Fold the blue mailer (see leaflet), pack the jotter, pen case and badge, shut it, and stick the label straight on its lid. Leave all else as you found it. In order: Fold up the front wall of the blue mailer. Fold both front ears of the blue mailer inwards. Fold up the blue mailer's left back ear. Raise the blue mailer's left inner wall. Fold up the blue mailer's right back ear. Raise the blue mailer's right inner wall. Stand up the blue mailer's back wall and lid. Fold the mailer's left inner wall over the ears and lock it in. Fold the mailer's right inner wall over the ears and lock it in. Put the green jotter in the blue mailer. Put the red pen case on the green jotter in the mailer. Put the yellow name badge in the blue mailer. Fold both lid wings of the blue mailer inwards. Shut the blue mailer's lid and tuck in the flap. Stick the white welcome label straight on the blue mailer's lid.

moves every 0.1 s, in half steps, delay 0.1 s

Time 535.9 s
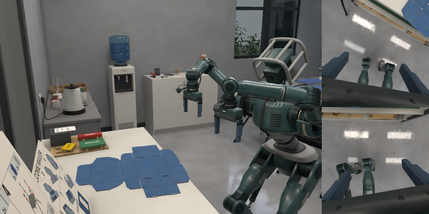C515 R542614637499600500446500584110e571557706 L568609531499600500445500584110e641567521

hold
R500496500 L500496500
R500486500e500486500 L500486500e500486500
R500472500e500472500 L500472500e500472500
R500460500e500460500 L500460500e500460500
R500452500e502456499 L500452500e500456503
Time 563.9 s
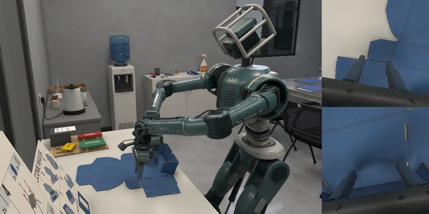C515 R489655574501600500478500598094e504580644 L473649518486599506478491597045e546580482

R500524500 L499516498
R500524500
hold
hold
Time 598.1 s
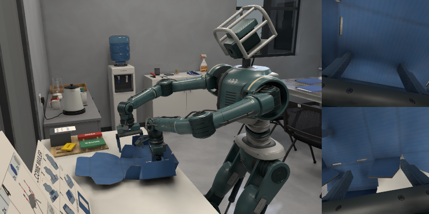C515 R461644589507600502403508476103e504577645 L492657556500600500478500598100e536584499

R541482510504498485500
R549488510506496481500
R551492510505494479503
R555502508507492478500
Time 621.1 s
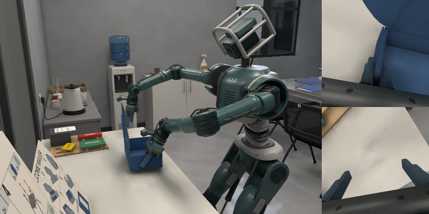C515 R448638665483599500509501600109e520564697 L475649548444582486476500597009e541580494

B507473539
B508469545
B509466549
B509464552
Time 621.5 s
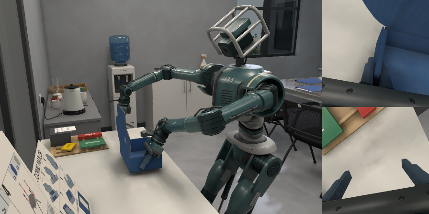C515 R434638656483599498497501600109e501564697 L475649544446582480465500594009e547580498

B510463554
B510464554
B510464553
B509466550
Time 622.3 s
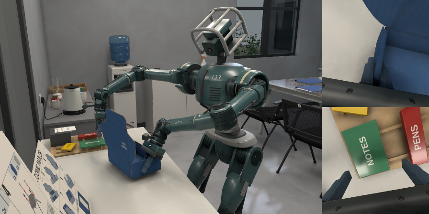C515 R407638630484599494469501595109e461564688 L478649533454582465440500580009e559580509

B503487519
B501493510
hold
hold
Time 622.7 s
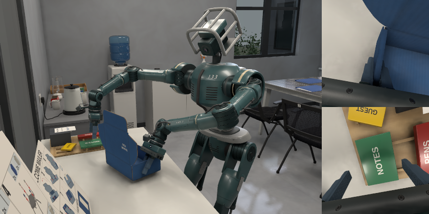C515 R403638625485599493465501594109e456564686 L478649532456582463436500577009e560580511

hold
R498500501
hold
hold
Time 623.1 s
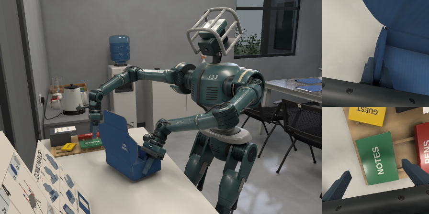C515 R403638625485599493465501594109e456564686 L478649532456582463436500577009e560580511

hold
R497500510500502500500 L500504500
R497500517 L500508500
R498500514502502499500 L500512500
L500514500
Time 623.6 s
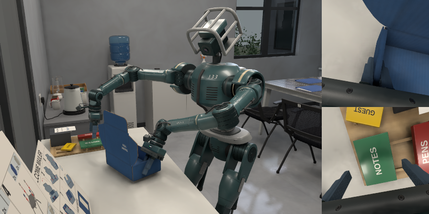C515 R403638627485599493466501594109e456564687 L478650532456582463436500577009e560581511

L500514500
L501510502
hold
hold
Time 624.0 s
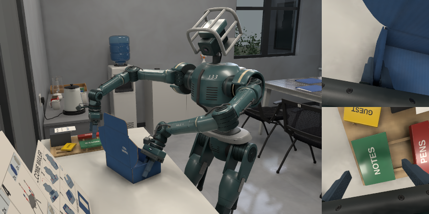C515 R402638628485599494466501594109e456564687 L478652532456582463436500577009e560582511

hold
R497516500
R496532498
R495552496501498502500
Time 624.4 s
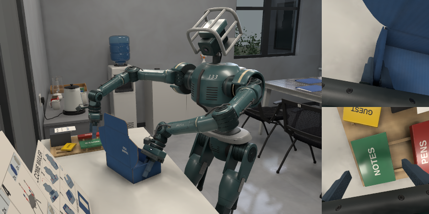C515 R402642627485599494466501594109e456565686 L479652532456582463436500577009e560582511

R495560493
R497554495
R497536495500498500500
R497518500
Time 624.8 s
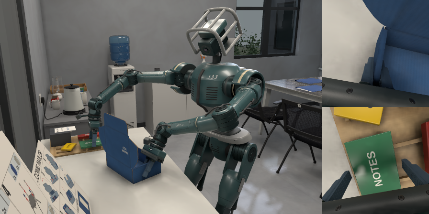C515 R401652626485599494464500593109e455570682 L478652532456582463436500577009e560582511

hold
R500500500
R500498500498500501477
R500500500
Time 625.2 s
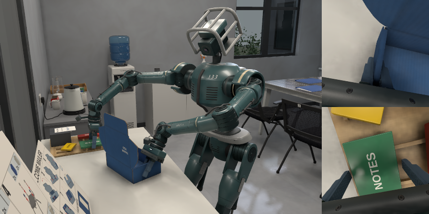C515 R401652626484599494464500593108e455570682 L479652532456582463436500577009e560582511

hold
hold
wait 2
R500500500502500499494
hold
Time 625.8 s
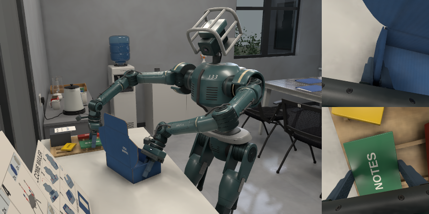C515 R401652626484598494464500593091e455570682 L479652532456582463436500577009e560582511

R500502500
hold
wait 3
R505476497
R512454489e501474509 Le502500499
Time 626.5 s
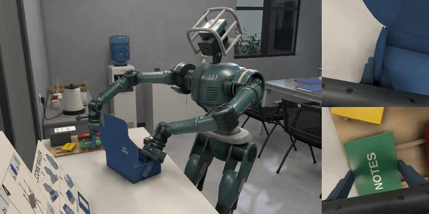C515 R401652626484599494464500593091e455570683 L479652532456582463436500577009e560582511

R536442467498496501500e502466506
R563448447500486500500e501472502 L500500500
R580460436500454500500e501482502
R585470430500422500500
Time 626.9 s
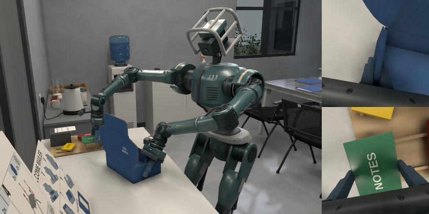C515 R410641618485599493457500590091e455564684 L478652532456582463436500577009e560583511

R588476430499406498500
R589478429499402498500
R588478427499404498500e493492470
R588478427497404500500e492490461
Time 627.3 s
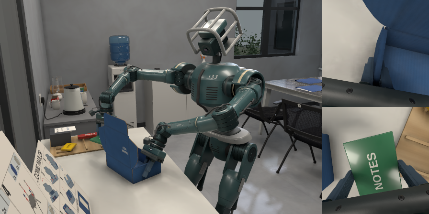C515 R430636602494599484407500537091e454563680 L478652532456582463436500577009e560583511

R588476427497402500500e492492454
R586478428499404498500e492494444
R583482424500404500500e493496424
R576486417500408500500e496498415
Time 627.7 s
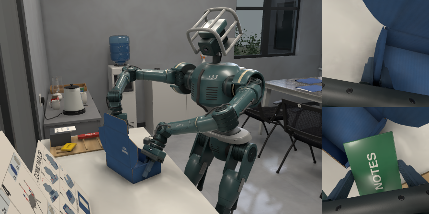C515 R446632589504599483403500477091e453561668 L478652532456582463436500577009e560583511

R565496409499428498500e500504404
R553508403497454500500e507508399
R542532411498480501500
R532558428500494500500
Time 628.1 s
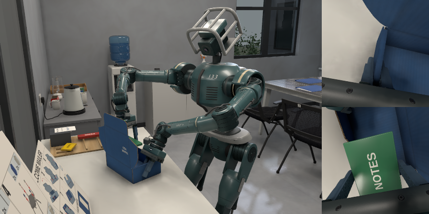C515 R459632570511599487422500437091e454563648 L478653532456582463436500577009e560583511

R519586457
R507600485
R500582500e505538487
R498552501
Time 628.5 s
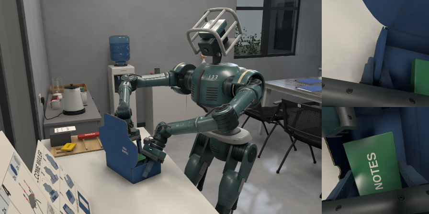C515 R463650562511599487423501436091e456573640 L478652532456582463436500577009e560583511

R498526501
R498516501
hold
R500502500
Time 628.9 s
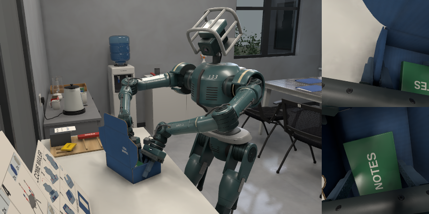C515 R462655562511599487423500436091e456575639 L478652532456582463436500577009e560583511

hold
hold
R501502502500500500510
hold
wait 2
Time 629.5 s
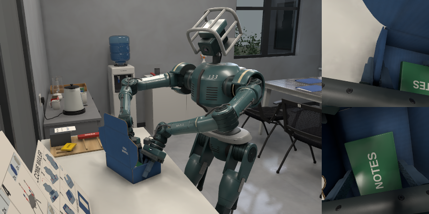C515 R462656562510599486423499436101e456575639 L478652532456582463436500577009e560583511

R500486500
R499458498
R497420500499508498500
R495390506500522500500e493438525 Le502498499
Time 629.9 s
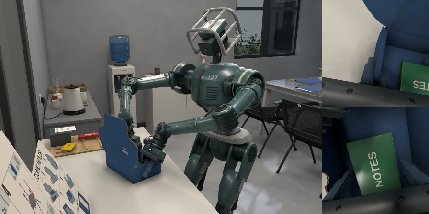C515 R462650562511599486423500437101e455571641 L478652532456582463436500577009e560583511

R477396529500538500500e489436547
R452434564502552499500e487454578
R430476594502562499460e487482598
R421498606502566499460e492492606
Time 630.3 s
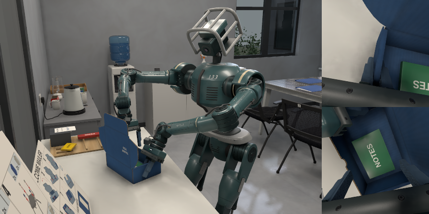C515 R456633571507598484407500463100e453561656 L478653532456582463436500577009e560582511

R420506609500566500464e500498606
R421508606500564500500e506498599
R421508606500564500500
R421508606502566499500
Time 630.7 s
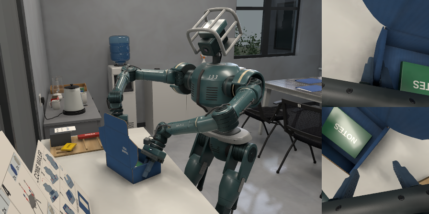C515 R439634593499598482400500509064e454561677 L478652532456582463436500577009e560582511

R420508609502566499500
R421508606501564502500
R420508609501566502500e521504561
R419506607501566502500e519500548
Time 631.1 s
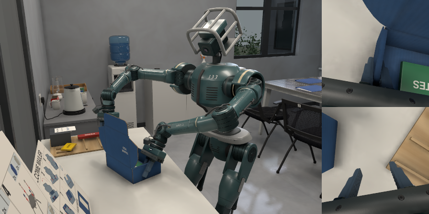C515 R423635615491598484415501553060e458563692 L478652532456582463436500577009e560582511

R419506607500566500500
R421508606502564499500
R422508607502556499500
R421508606500544500500
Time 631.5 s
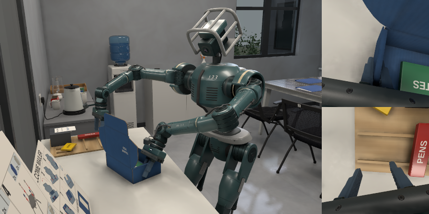C515 R406637637486598490448501586060e462565699 L478652532456582463436500577009e560583511

R430506594501528502500
R446504573e502500503
R467502543e499498498
R486502518e499500498
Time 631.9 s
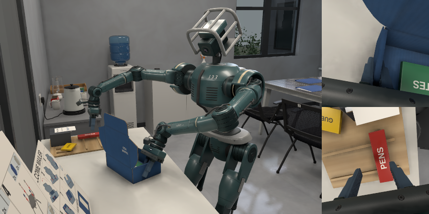C515 R393638655484598493464501593060e462566701 L478652532456582463436501577009e560582511

R498502504500500500500
hold
hold
R499514498
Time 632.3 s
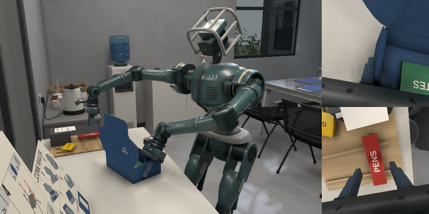C515 R392638657484598493464501593060e462566701 L478652532456582463436500577009e560582511

R498530497
R495548496
R496554498502500499500
R496550498
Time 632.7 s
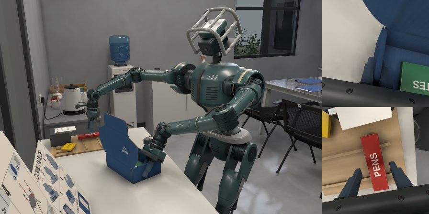C515 R392646656484598493464501593060e461568698 L478652532456582463436500577009e560582511

R498536497
R497518500501502502500
hold
hold
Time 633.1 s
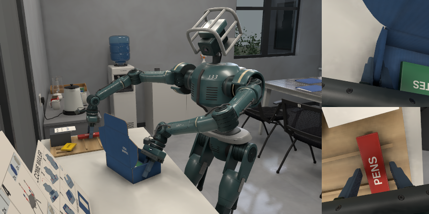C515 R391651656484598494464500593060e460570696 L478652532456582463436500577009e560582511

R501500502500500500475
R501500502
hold
hold
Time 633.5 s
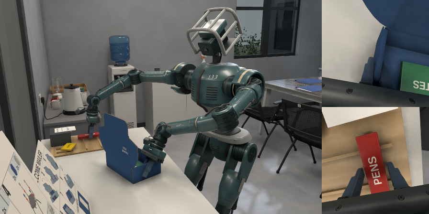C515 R391651656484598494464500593041e460570696 L478652532456582463436500577009e560582511

hold
hold
hold
R500500500500500500494
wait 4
R504476495
R510454486e504480512
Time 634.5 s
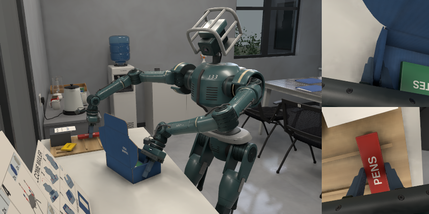C515 R391650656484599494464500593039e460570696 L478652532456582463436500577009e560582511

R530448459e506476508
R551460434500496500500e503478505
R565476419500474500500e501488502
R569484414499448498500e498490494
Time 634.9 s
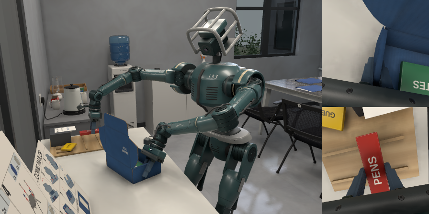C515 R402641642484598492454499589039e461565698 L478653532456582463436500577009e560582511

R571488410499430498500
R570488408499422498500
R570490408500420500500
R571490410499420498500
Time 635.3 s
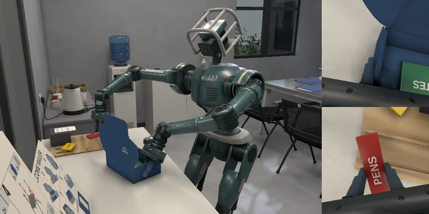C515 R415639625490599486418500557039e459564694 L478652532456582463436501577009e560583511

R571490410499420498500
R569490411499420498500e482488447
R569490411500420500500
R569490411497420500500
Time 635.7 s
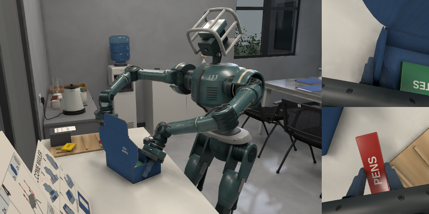C515 R429637607499599483400500503039e455563683 L478652532456582463436501577009e560582511

R571490410499420498500
R569490411499424498500
R571490410499428498500e491498415
R569490411498440501500e496496412
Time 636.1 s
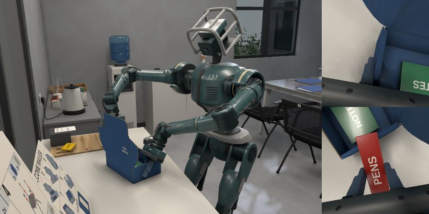C515 R444635588509599485413501450039e453563667 L478652532456582463436500577009e560582511

R568488412498464501500e501494416
R569492411e506496412
R566504414499498498500e511498416
R560522423e513514422
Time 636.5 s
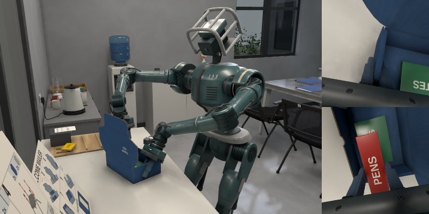C515 R458634569511599487423500436039e454562649 L478652532456582463436500577009e560582511

R540560452e511530443
R519588479
R503582498
R498552501
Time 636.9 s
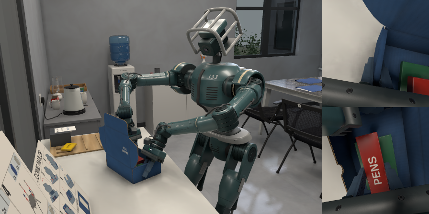C515 R463649563512598487423501436039e456570641 L478653532456582463436500577009e560582511

R498528501
R500516500
hold
hold
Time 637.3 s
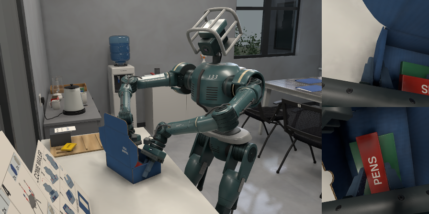C515 R463652563511598486423500436039e456572640 L478653532456582463436500577009e560582511

R500504503500500500510
hold
hold
hold
R500498500
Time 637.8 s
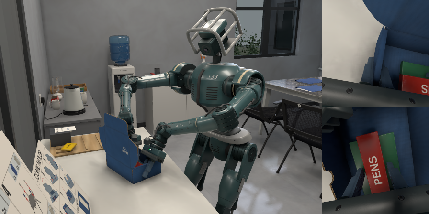C515 R463653563511598486423500436049e456572640 L478653532456582463436500577009e560582511

R500472500
R498440501500504500500
R494408509498524501500e493446527
R487396524497546502500e492430550
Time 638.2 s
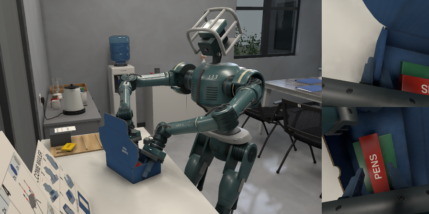C515 R463642563510598485419499442049e455566643 L478652532456582463436500577009e560582511

R469420559495570503500
R449460593495584503540
R428490603493590505540
R413500594493592505540e501492595
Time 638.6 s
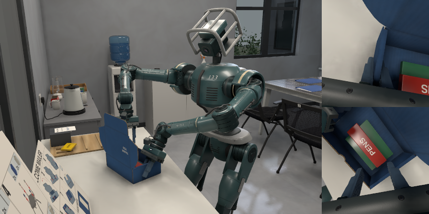C515 R453631579497598479400495493060e453558663 L478652532456582463436501577009e560583511

R397506573492592503540e504498568
R386512557492592503536e504502544
R380514552493592505500
R378512550493592505500
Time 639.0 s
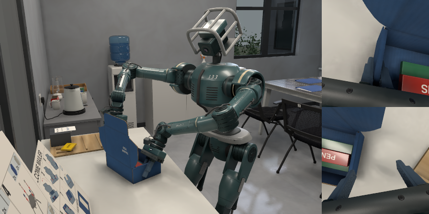C515 R431633593480596480417494556096e454558674 L478652532456582463436500577009e560582511

R380514552493592505500
R377514551493594505500e497510485
R380514549493592505500e494508467
R380512549493588505500
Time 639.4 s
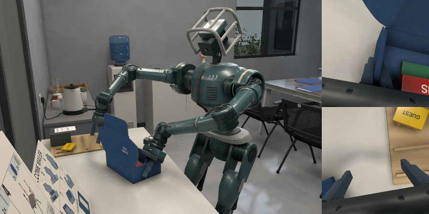C515 R405635604468595493470497595105e453561672 L478652532456582463436500577009e560582511

R383514549495574503500
R386514547497556502500
R408512536497532502500
R434506525
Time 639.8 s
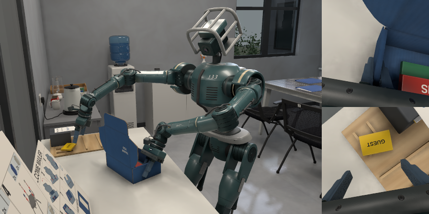C515 R382638613466594504512500599105e452567662 L478652532456582463436500577009e560582511

R467502512
R490500503501498502500
hold
hold
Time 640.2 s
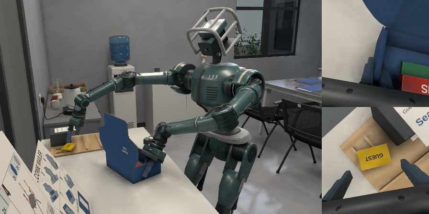C515 R378638615466594504512500599105e452568660 L478652532456582463436500577009e560582511

R494514499500498500500
R491530501
R487548502502496499500
R484554502
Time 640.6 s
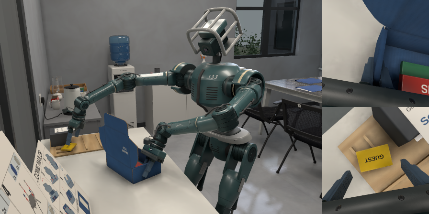C515 R376643615466594504510500599105e453572657 L478652532456582463436500577009e560582511

R486548500500496500500
R488534501
R494516502500498500500
hold
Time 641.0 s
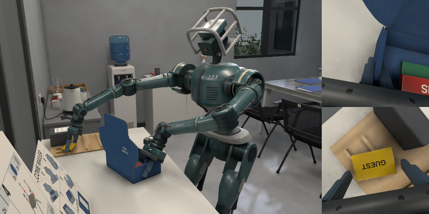C515 R374651615466594503508499600105e454578652 L478652532456582463436500577009e560582511

hold
R500500500500500500475
hold
hold
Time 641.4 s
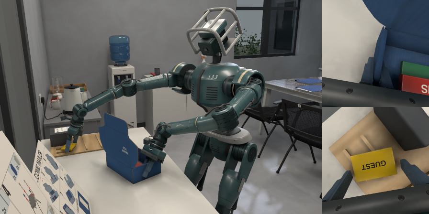C515 R374651615466594503508499600095e454579652 L478652532456582463436500577009e560582511

hold
hold
hold
R500500500500500500494
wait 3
R503478498
